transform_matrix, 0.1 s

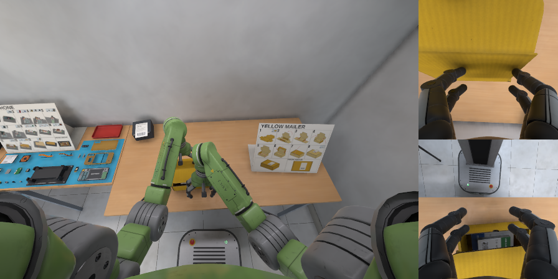R 313 35 160, -22 9 -97, -8 99 11, 75, tips 19 -46 146, 18 45 146, -18 46 147, -18 -46 147. L 472 128 164, 1 0 -100, -10 99 0, 82, tips 18 50 147, 18 -48 147, -18 -49 147, -18 49 147. Base. Head 0 55. Camera 104 0 869, 57 0 -82, 0 -100 0
right matrix: -0.973 -0.081 -0.216 0.313 -0.102 0.991 0.086 0.035 0.207 0.106 -0.973 0.160; gripper: 0.075; thumb: 0.019 -0.046 0.146; index: 0.018 0.045 0.146; middle: -0.018 0.046 0.147; ring: -0.018 -0.046 0.147
left matrix: -0.995 -0.104 0.009 0.472 -0.104 0.995 0.003 0.128 -0.010 0.002 -1.000 0.164; gripper: 0.082; thumb: 0.018 0.050 0.147; index: 0.018 -0.048 0.147; middle: -0.018 -0.049 0.147; ring: -0.018 0.049 0.147
base: 0.000 0.000 0.000
head: -0.001 0.960

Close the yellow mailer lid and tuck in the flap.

right matrix: -0.973 -0.081 -0.215 0.323 -0.102 0.991 0.086 0.037 0.207 0.105 -0.973 0.154; thumb: 0.019 -0.045 0.146
left matrix: -0.995 -0.102 0.005 0.466 -0.102 0.995 0.002 0.128 -0.005 0.002 -1.000 0.158; gripper: 0.085; index: 0.018 -0.051 0.147; middle: -0.018 -0.050 0.147; ring: -0.018 0.050 0.147
